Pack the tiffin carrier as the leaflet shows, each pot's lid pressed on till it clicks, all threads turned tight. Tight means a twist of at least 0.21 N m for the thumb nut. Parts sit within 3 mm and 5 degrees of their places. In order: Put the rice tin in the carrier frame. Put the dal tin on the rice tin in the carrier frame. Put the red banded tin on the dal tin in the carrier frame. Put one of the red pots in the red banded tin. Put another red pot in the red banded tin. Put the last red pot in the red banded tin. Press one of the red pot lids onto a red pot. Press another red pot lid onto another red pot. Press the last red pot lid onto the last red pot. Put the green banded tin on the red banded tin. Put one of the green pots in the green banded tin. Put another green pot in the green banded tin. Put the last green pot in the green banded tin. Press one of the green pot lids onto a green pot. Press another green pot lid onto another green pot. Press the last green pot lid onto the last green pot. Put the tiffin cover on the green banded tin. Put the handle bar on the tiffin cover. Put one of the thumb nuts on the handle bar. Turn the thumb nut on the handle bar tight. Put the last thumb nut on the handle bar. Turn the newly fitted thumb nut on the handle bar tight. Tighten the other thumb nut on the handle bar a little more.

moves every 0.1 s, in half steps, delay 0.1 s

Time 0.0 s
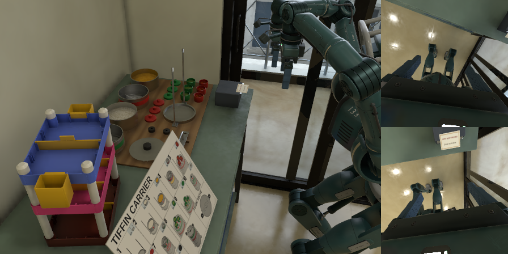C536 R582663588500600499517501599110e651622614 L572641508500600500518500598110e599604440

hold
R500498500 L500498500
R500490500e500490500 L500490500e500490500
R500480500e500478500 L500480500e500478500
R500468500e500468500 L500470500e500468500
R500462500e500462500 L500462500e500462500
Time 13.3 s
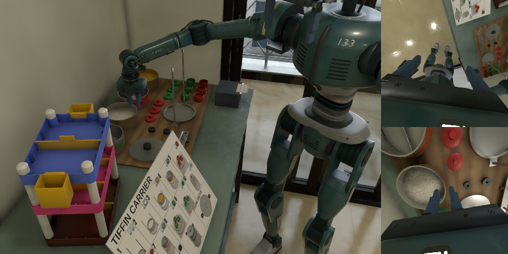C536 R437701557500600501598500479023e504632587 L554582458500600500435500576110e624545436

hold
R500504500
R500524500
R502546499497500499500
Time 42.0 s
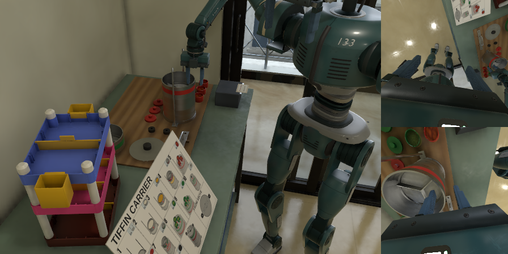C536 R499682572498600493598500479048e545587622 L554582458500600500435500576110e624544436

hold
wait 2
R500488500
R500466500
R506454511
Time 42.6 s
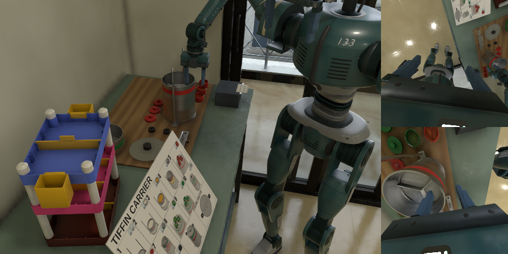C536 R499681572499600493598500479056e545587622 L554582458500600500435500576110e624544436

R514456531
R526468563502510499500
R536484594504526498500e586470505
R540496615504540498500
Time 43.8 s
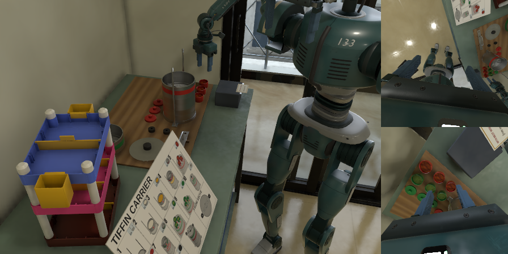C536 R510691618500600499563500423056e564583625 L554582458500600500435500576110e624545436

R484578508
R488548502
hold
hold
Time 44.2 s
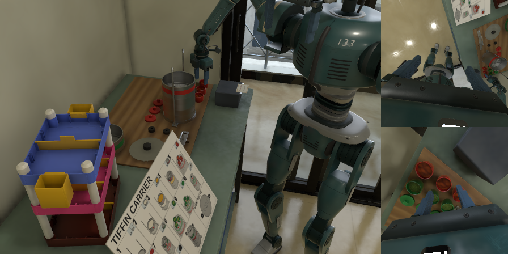C536 R506708621500600500562500421056e552593626 L554582458500600500435500576110e624545436

hold
hold
R501526502
R504550503
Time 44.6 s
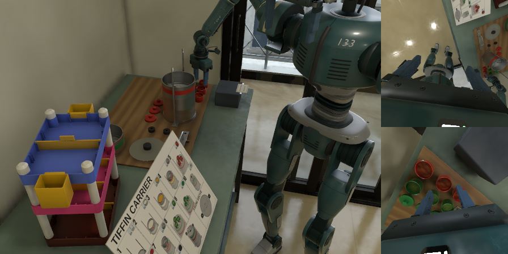C536 R506708620500600500562500421056e552593626 L554582458500600500435500576110e624545436

R501556502
R501542502
R501522502
hold
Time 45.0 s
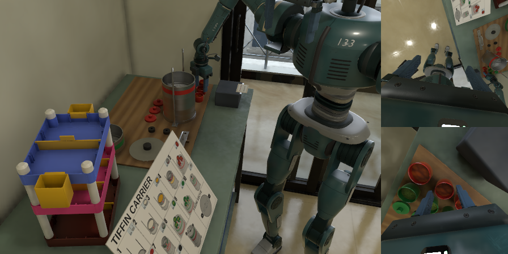C536 R506718621500600500562500421056e545598625 L554582458500600500435500576110e624545436

R500500500
hold
R500500500500500500484
hold
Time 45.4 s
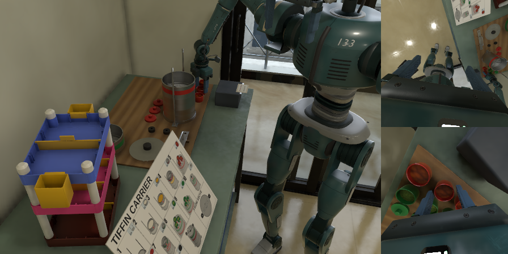C536 R507719621500600500562500421054e545599625 L554582458500600500435500576110e624545436

hold
hold
R500496500
R500478500e521488505
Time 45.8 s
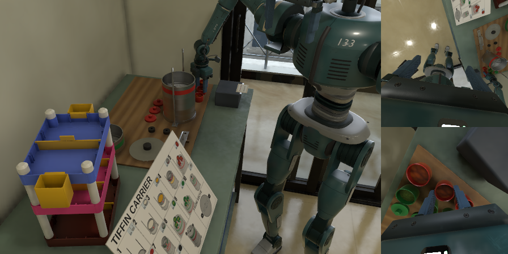C536 R507719621500600500562500421044e545599625 L554582458500600500435500576110e624545436

R500452500500502500500e538476507
R500424496500506500500e550458505
R498404492500508500500e557450502
R497396486500510500500e560448498
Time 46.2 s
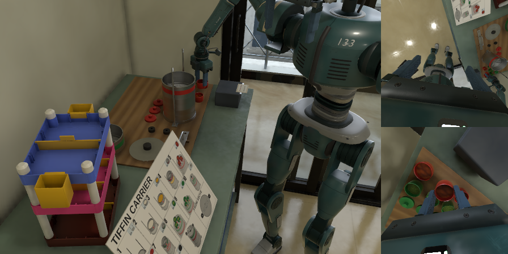C536 R506707621500600500560501420044e551594626 L554582458500600499435500576110e624545436

R496396480500512500500
R495398469500514500500
R491402457497514499500
R488414439497514499500e520468487
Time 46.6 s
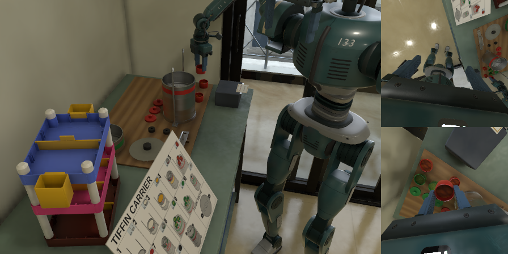C536 R506685616499600501553501415044e562583624 L554582458500600499435500576110e624545436

R484428422498514501500e505476488
R480446411500514500500e485482490
R477460404500514500500
R468470404497514499500
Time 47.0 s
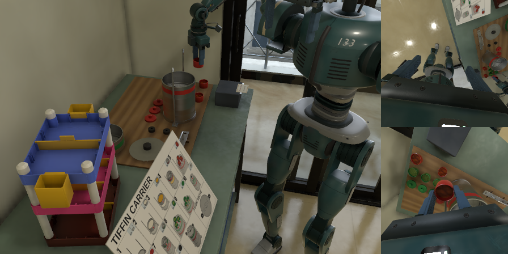C536 R503671600500600501544501410044e564576622 L554582458500600499435500576110e624544436

R458478407498512501500
R439490423498512501500
R424502441500510500500
R411510452500510500500
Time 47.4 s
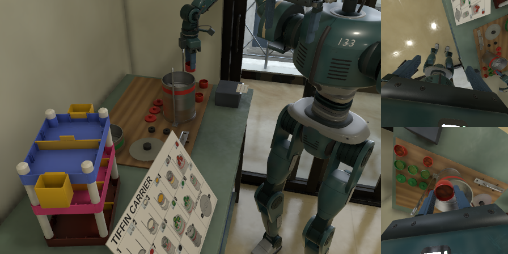C536 R493667582500600500535500406044e551578620 L555582458500600499435500576110e624544436

R409514455500508500500e416562490
R424512463
R445508472
R471504488
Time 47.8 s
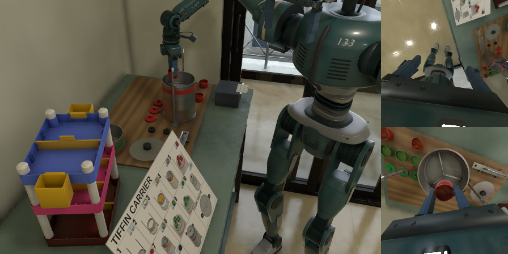C536 R476670573501600500531500405044e534589617 L554582458500600499435500576110e624544436

R489500497
hold
hold
R503520501
R504540500
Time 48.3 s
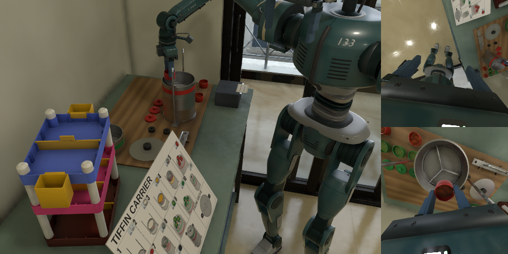C536 R474670572500600500531500405044e530592616 L554582458500600500435500576110e624544436

R504560500
R501568502501500502500
R500558500
R500538500
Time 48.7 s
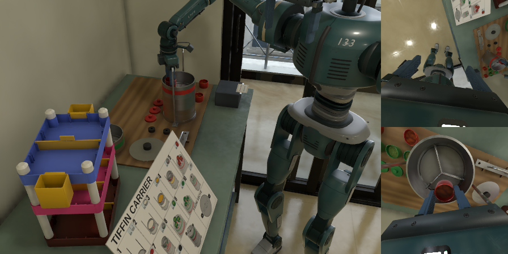C536 R474681572500600500531500405044e528595615 L554582458500600500435500576110e624544436

R500524500
R500518500
R500510500
hold
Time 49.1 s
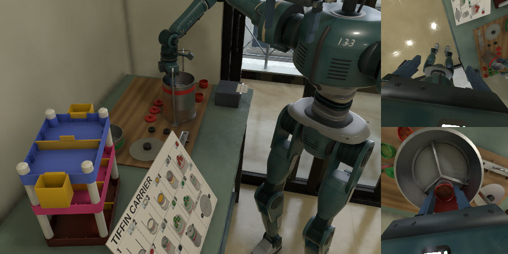C536 R474688572500600500531500405044e526597615 L554582458500600500435500576110e624544436

hold
R501504502500500500510
hold
hold
hold
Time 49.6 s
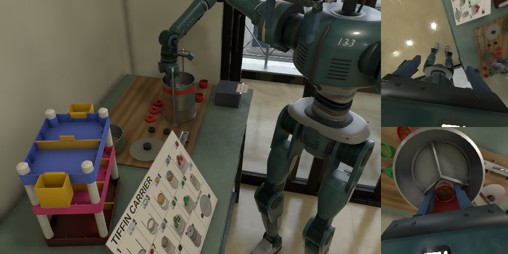C536 R474688572500600500531500405054e526597615 L554582458500600500435500576110e624544436

R499484498
R500460500
R505428506
R513400516
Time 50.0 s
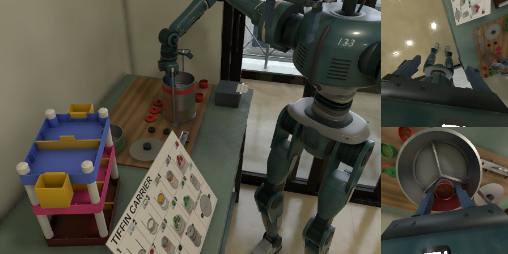C536 R474685572500600500531500405054e527596615 L554582458500600500435500576110e624544436

R521382527499502498500e557450518
R528376537500502496500
R536388551501500493500
R543406573503500492500
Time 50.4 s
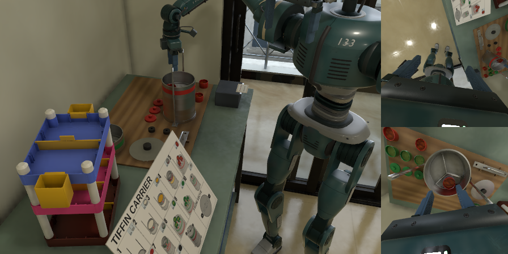C536 R478662578500600500530500405054e538586618 L554582458500600500435500576110e624544436

R545434594502500490500
R548466613503500489500
R547504615503500489500e558494512
R548540608503500489500
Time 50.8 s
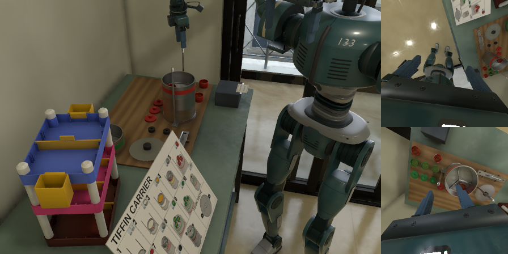C536 R487647596506600502531500405054e553577620 L555582458500600500435500576110e624544436

R545570594503500489500
R545592581504500491500
R543606570504500491500
R542612559504500491500
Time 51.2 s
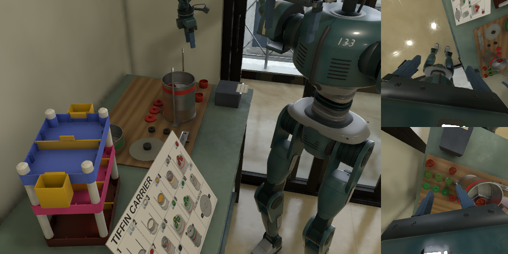C536 R496660616513599504531500405054e559579623 L554582458500600500435500576110e624544436

R539616552504500491500
R538618546504498491500e466540509
R537618544504498491500e463546508
R534616539503500494500
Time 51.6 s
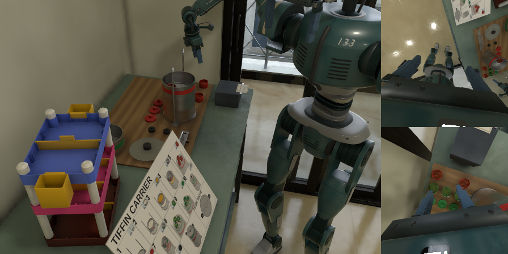C536 R504685628520598506531500405054e554586624 L554582458500600500435500576110e624544436

R528600533504500495500
R521576523503500496500
R514546513
R505520506
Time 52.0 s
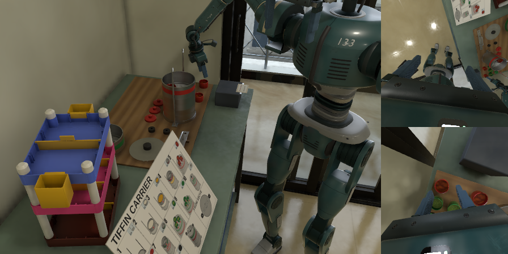C536 R510706634524597508531500405054e545595624 L554582458500600500435500576110e624544436

hold
hold
hold
R497524508
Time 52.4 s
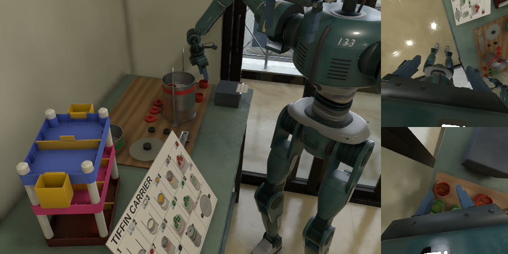C536 R511708635524597508531500405054e544596624 L554582458500600500435500576110e624544436

R496546514
R497552511499498498500
R498542505
R498524501
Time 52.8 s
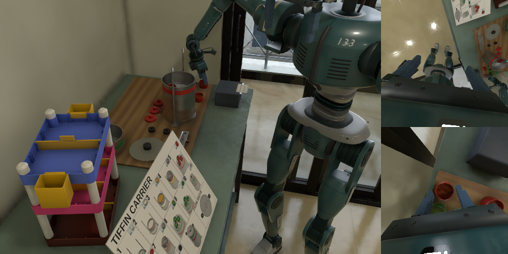C536 R510717637525597508531500405054e539601623 L554582458500600500435500576110e624544436

hold
hold
hold
R500500500501500502485
hold
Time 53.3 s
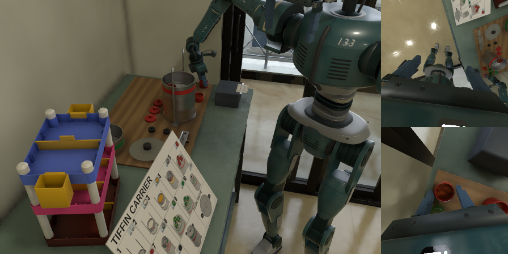C536 R510719637525597508531500405054e537603622 L554582458500600500435500576110e624544436

hold
hold
hold
hold
R502488499
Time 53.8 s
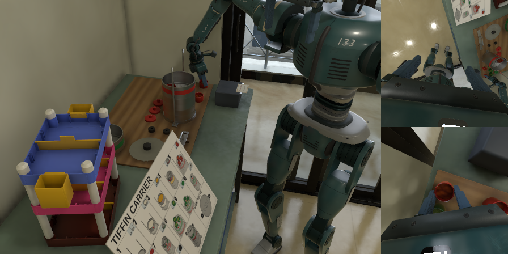C536 R510719637524597508531500405045e537603623 L554582458500600500435500576110e624544436

R501464497e528482510
R500436487e543468513
R498416470
R497406456
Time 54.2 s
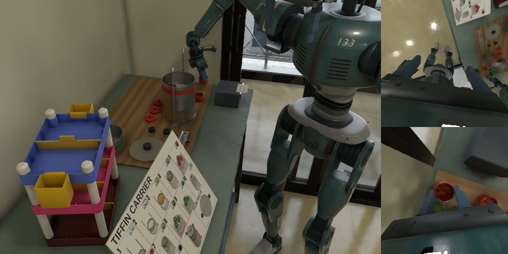C536 R510710635524597508532500405045e543599624 L554582458500600499435500576110e624545436

R495404448499502498500
R494404445499496498500e539454497
R493408443499484498500e539462497
R493410438499476498500
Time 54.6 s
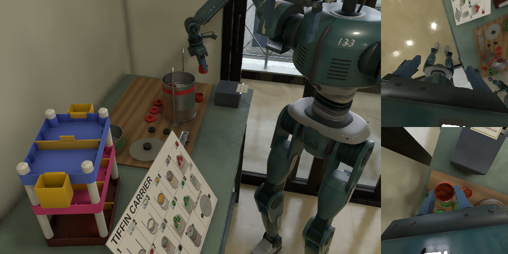C536 R509689625524597509534501406045e552587624 L554582458500600500435500576110e624544436

R491412435499470498500
R489414431499466498500
R486418426497464499500
R484424422497464499500
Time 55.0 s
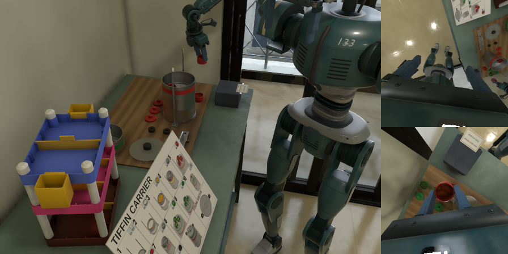C536 R507671611521597515555501416045e558580623 L554582458500600499435500576110e624544436

R481428422499464498500e492498497
R476436420499464498500
R470446416499464498500
R460472424499466498500
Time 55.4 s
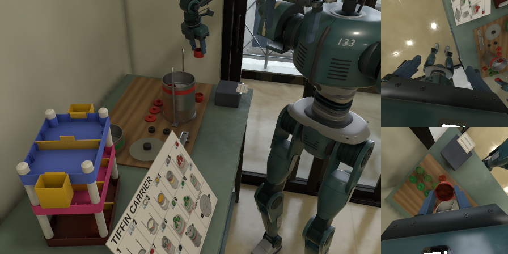C536 R503656595517597520575501433045e556578622 L554582458500600499435500576110e624545436

R451504440500470500500
R441536461500472500500
R433562481498472501500
R439572496498474501500
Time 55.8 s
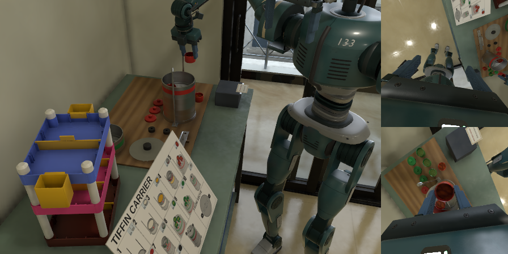C536 R493658584513596523587500451045e543584620 L554582458500600499435500576110e624545436

R454562504500480500500
R473540505501488502500
R488518504
hold
